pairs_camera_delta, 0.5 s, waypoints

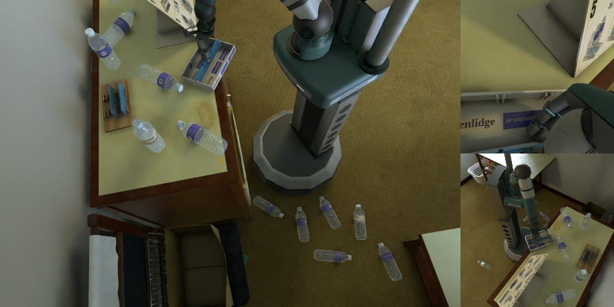R -100 -395 1238, 17 77 61, -31 -55 78, 17, tips 13 29 125, 21 60 125, 4 63 126. Base. Camera 2001, -12 -35 -93

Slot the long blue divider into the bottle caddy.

position x=+1 y=-3 z=+1 rotation rx=-1.4 ry=+9.7 rz=+32.0 grip=-17 thumb thumb_x=+4 thumb_y=+10 thumb_z=-1 index index_x=+0 index_y=+0 index_z=+0 middle middle_x=+0 middle_y=-5 middle_z=-2 | base forward=+0 left=+0 turn_left=+0.0
